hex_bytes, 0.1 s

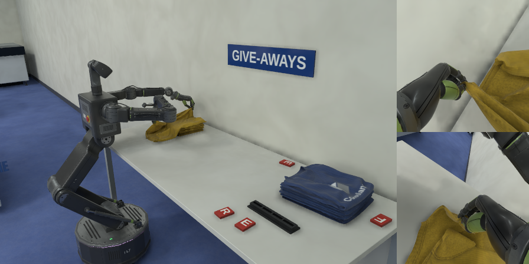R -344 723 2254, -1 100 4, -41 -4 91, 0, tips 12 52 119, 21 56 125, 1 57 126, -13 49 122, -28 52 110. L -82 693 2488, 35 93 11, -94 35 -3, 0, tips 16 -52 120, 23 -59 126, 3 -52 124, -13 -50 122, -28 -53 109. Base. Camera 828, -1 34 94, 100 3 0

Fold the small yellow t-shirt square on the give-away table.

7FD7D381A7D57F57FCFFF80080080080080080080080080080080080080080080084B7CF8108007B483AFFF800800800800800800800800800800800800800800800800800800
